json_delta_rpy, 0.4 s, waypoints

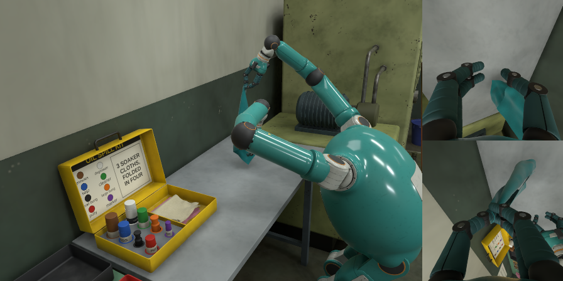R 583 -132 1287, 52 8 -85, -84 19 -50, 0, tips 0 -3 145, 12 1 146, -12 4 147. L 499 60 1034, 37 -9 -92, 93 1 38, 28, tips 0 23 145, 12 -23 146, -12 -22 146. Base. Camera -148 1312 1643, 52 -77 -37, -84 -53 -6

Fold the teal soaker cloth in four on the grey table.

{"right": {"position": {"x": 0.0, "y": 0.0, "z": 0.1}, "thumb": {"thumb_x": 0.0, "thumb_y": 31.3, "thumb_z": -22.5}, "index": {"index_x": 0.0, "index_y": -23.4, "index_z": -14.6}, "middle": {"middle_x": 0.0, "middle_y": -26.7, "middle_z": -15.7}}, "left": {"thumb": {"thumb_x": 0.0, "thumb_y": 0.0, "thumb_z": 0.1}, "index": {"index_x": 0.0, "index_y": 0.2, "index_z": 0.0}, "middle": {"middle_x": 0.0, "middle_y": 0.1, "middle_z": 0.1}}, "base": {"forward": 0.0, "left": 0.2, "turn_left": 0.0}}
